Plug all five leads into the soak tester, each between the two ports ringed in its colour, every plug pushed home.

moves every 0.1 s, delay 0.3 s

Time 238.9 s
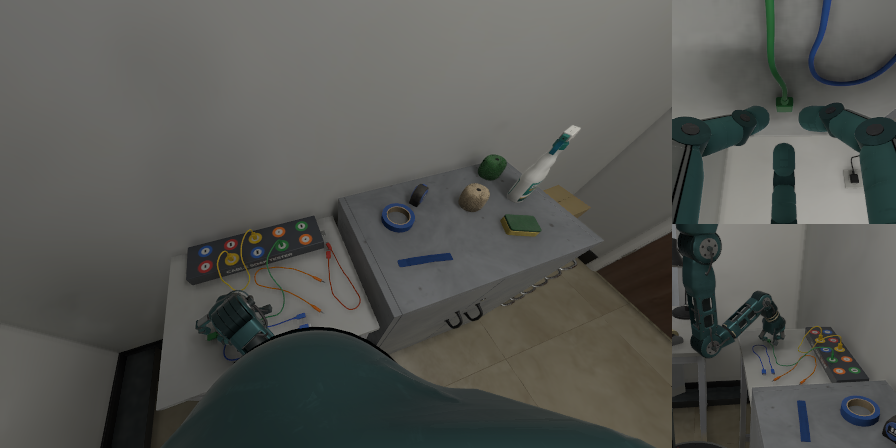C552 R415671293442580483485469406028t500478653i519511652m481511652e490648246

R491507497
R495509498
R499511499
R500509500
R500506500
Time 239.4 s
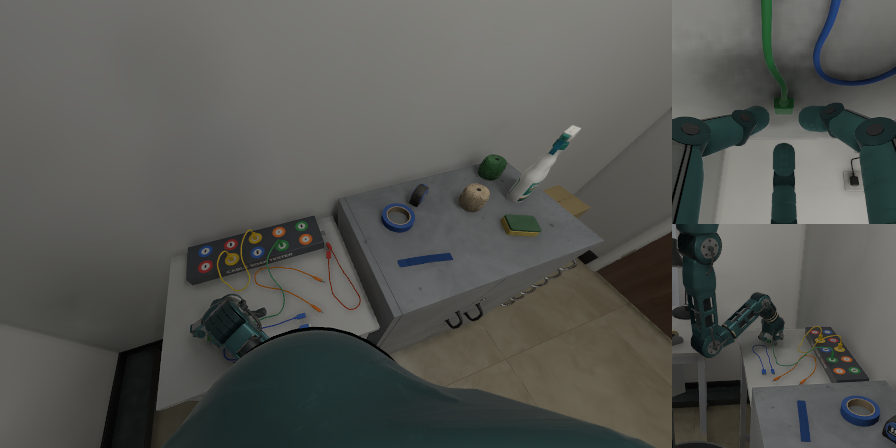C552 R410675291442579483486470406028t500478653i519511652m481511652e490648246

R500503500
hold
hold
Rt500504500i497498500m504498500
hold
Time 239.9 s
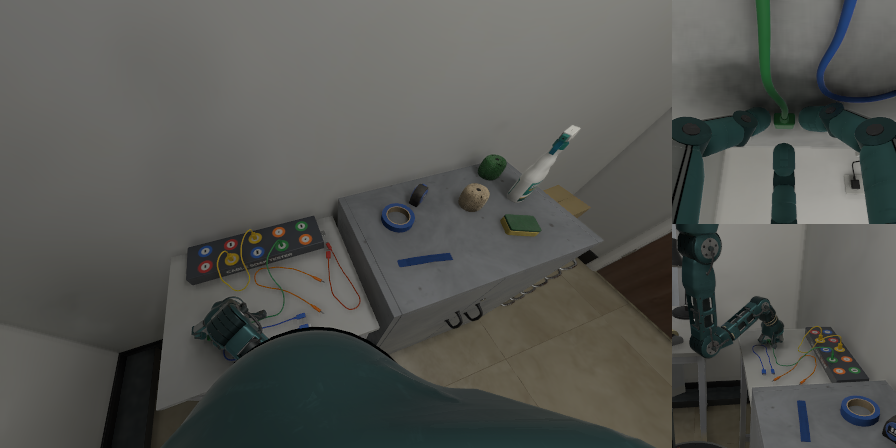C552 R410678292441579484486470406027t500479652i519511652m481511652e491648246

R500501499t500504500i497498500m504498500
Rt500504500i497498500m504498500
Rt500499500i501501500m504498500
Rm504498500
Rm504498500
Rm504498500
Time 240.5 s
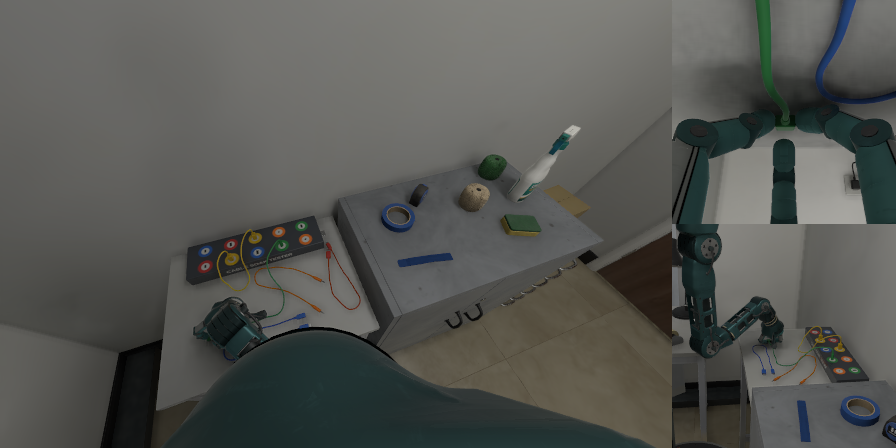C552 R410678291441579483486470406018t500484652i516509652m486508652e491648246

Rm504498500
Rm504497500
Rm504497500
Rm501499499
Rt500505498i494496497m506496495
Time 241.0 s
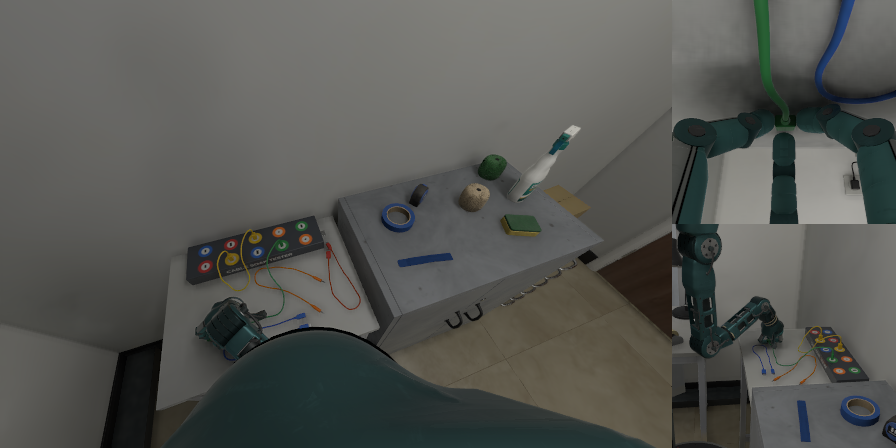C552 R410678291441579483486470406015t500483652i517510652m491505653e491648246

Rt500509497i489494495m510494493
Rt500507497i491495496m508495495
Rt500507496i490494495m509495494
Rt500509495i488493494m511494493
Rt500511494i486492492m512493492
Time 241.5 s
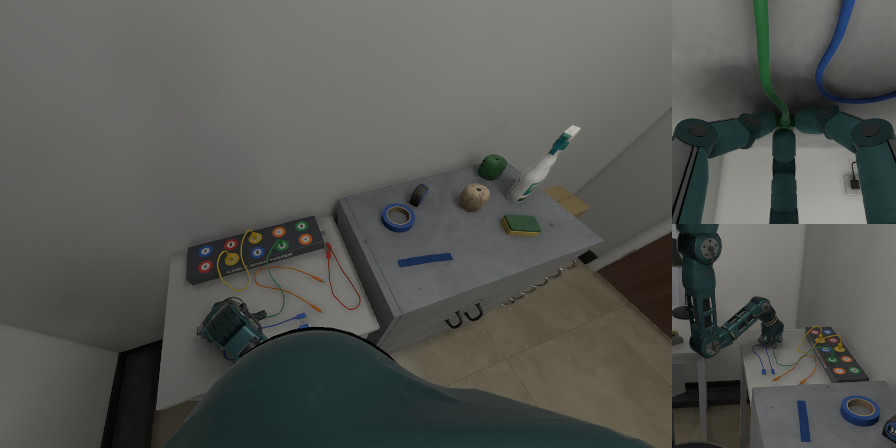C552 R410678291441579483486470406009t500485652i515509651m495503651e491648246

Rt500512494i484491491m513492491
Rt500514493i482490489m515491489
Ri482489489
R501500500
R501497500
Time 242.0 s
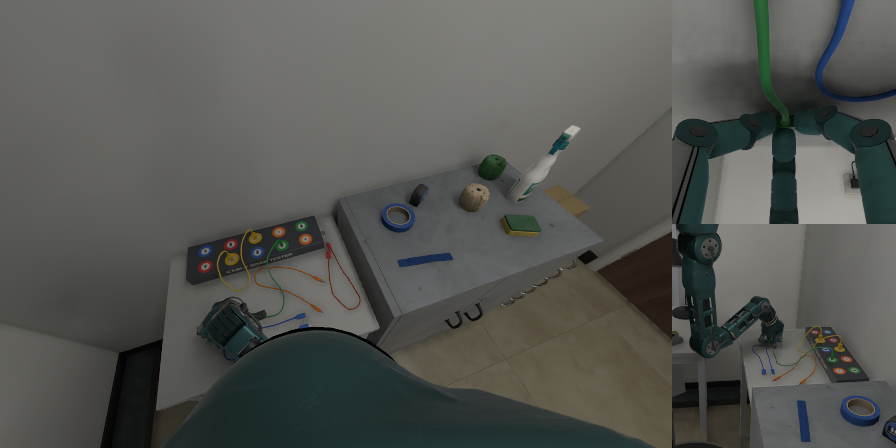C552 R410678291441579483486470406007t500485651i515509651m497502650e491648246

R500494500
R499490501t500512494i485491491m509494494
R500486500t500510496i488492494m505497497
R500488500t500510495i488492493
R500494500i488492493
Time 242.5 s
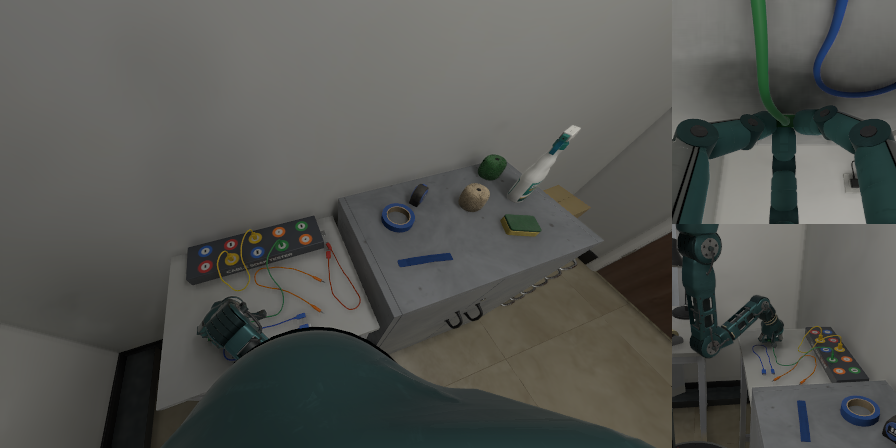C552 R410676291441579483486470406006t500485651i515508651m499501649e490648246

Ri488491493
Ri488491493
Ri488491493
R500493501i488491493
R500482502i488491493
R504476511502502498500i488491493m505497497
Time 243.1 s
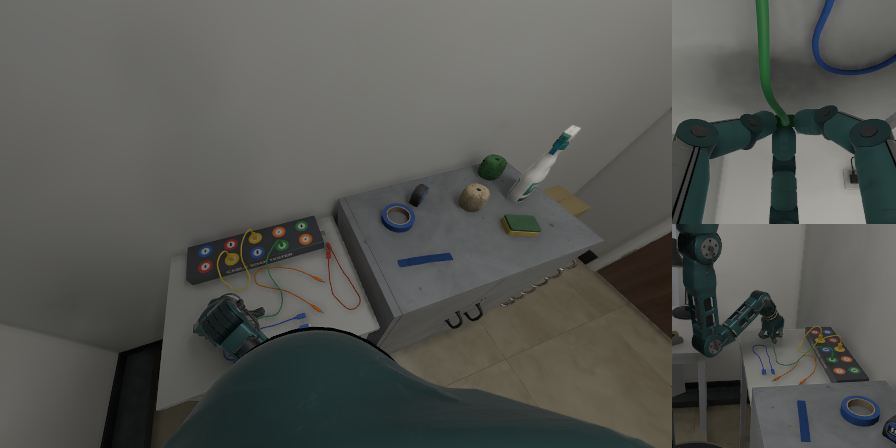C552 R410672291441579483486470406006t500485651i515509651m498501649e489648247

R512479527505504494500i488490493
R518483540507506492500i488490492
R520485545508507491500i488490492
R522486546509507490500t500511494i487489491m506496496
R522486546509506489500t500513493i485488490m508495495
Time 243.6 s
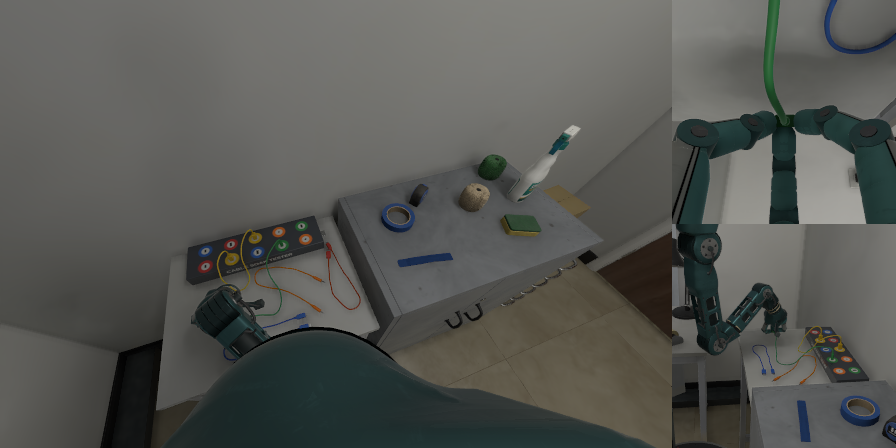C552 R414663299445583490481475405006t500485651i515509651m498501649e483647253

R522485546508506489500t500515492i483487489m509494494
R521483545508505489500i482486488m510494493
R521481545509504488500t500513493i485488490m507495495
R520479544509504487500t501511494i487489492m505497497
R520478543508504487500i489489493m503497498
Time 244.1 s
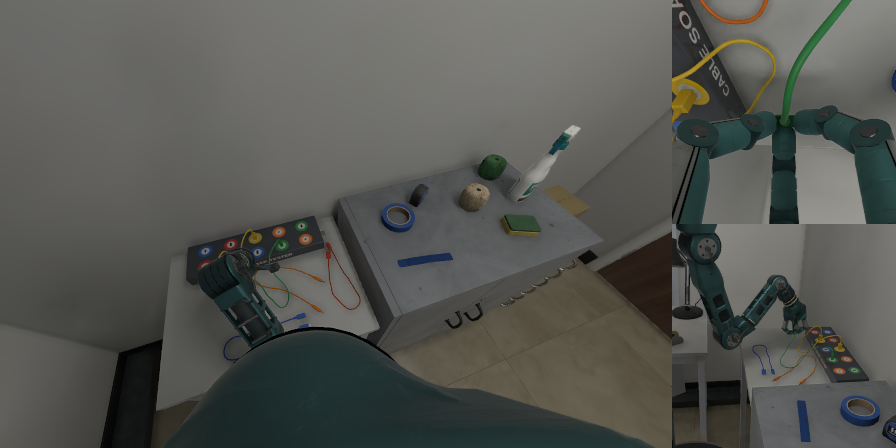C552 R426655325462592508467495406006t500485651i515508651m499501649e475643266

R520476542507503487500t501512493i486488491m505496496
R522476542507504487500t501511494i488489492m503497497
R524476541506504488500i488489492m503497498
R529483539505505490500i488489492
R534492537504507492500i488489492m503497498
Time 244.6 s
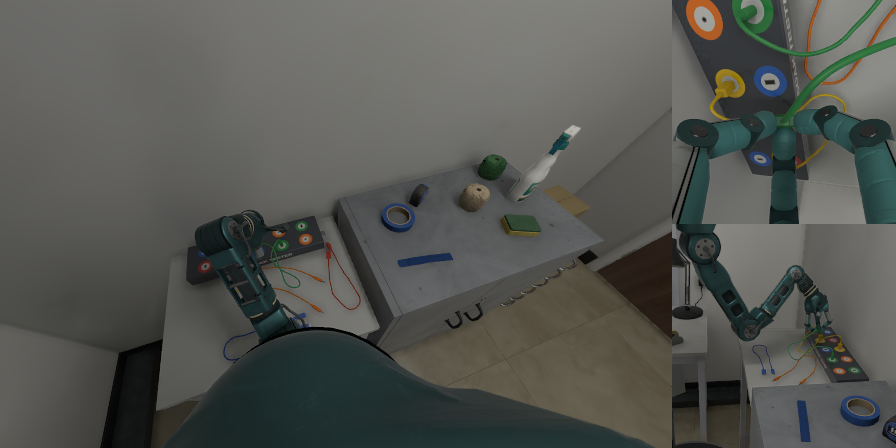C552 R439643348485596523462516409006t500485651i515509651m498501649e467635281

R536507532502508493500t501512494i487488491m504497497
R533524526499508494500t501512494i487488491
R526532521497505491500t501513493i485487490m506496496
R516529517496500486500t501515492i484485488m508494495
R507521515495497483500t501516491i483485487m509494494
